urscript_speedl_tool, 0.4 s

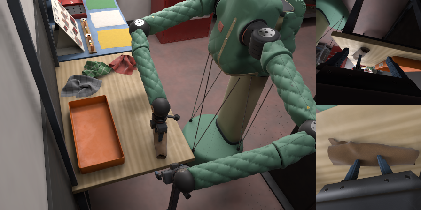R 62 1132 882, 0 100 1, 31 1 -95, 52. L 107 1073 639, -20 74 64, -95 0 -30, 110. Base. Camera 2011, 4 72 70, 100 -5 0

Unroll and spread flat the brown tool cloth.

speedl(in_tool([-0.022, 0.002, 0.000, 0.00, 0.00, 0.00]), a=5) # right
rq_move(135) # right
speedl(in_tool([0.000, 0.000, 0.000, 0.00, 0.00, 0.00]), a=5) # left
rq_move(0) # left
set_base([0.000, 0.000, 0.000])
